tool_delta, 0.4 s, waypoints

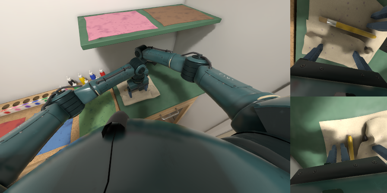R -29 494 504, -5 100 -2, 45 1 -90, 14. L -43 479 379, -4 100 8, 87 -1 50, 96. Base. Head -13 54. Camera 1308, 0 81 59, 100 0 0

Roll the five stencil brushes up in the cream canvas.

L501500500499499500497 B500500500
